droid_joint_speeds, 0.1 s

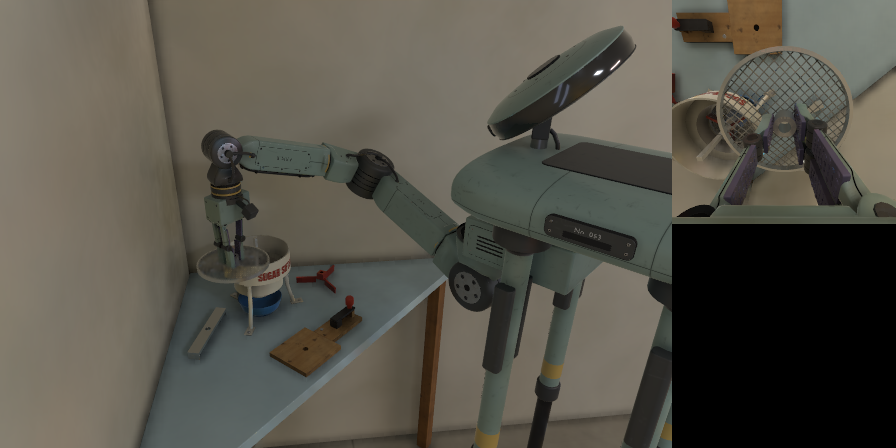R joints 7 113 -78 78 -69 106 -110, 668 323 243, 0 0 -100, -11 99 0, 24. Torso joints 572. Base. Camera -229 868 800, 65 -63 -43, -70 -72 -1

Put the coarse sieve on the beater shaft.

[0.35, 0.02, 0.02, -0.13, -0.02, 0.07, -0.46, 1.00, 0.001, 0.000, 0.000, 0.00]
